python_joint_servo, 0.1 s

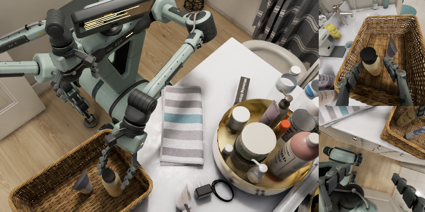R joints 22 124 44 130 149 -105 50, 230 -247 171, 21 -9 -97, 9 -99 11, 116. L joints 120 -9 -91 69 -64 51 5, 509 -350 137, 19 -68 -71, -96 -27 0, 69. Torso joints 232. Camera 760 -420 1016, -33 32 -89, 69 72 1
right.servo_j([0.390, 2.162, 0.764, 2.270, 2.595, -1.828, 0.880])
right.gripper.move(0.116)
left.servo_j([2.095, -0.149, -1.593, 1.198, -1.119, 0.885, 0.092])
left.gripper.move(0.069)
torso.move(0.232)

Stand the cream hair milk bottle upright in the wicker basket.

right.servo_j([0.390, 2.163, 0.765, 2.270, 2.596, -1.828, 0.880])
left.servo_j([2.127, -0.109, -1.561, 1.220, -1.098, 0.927, 0.089])
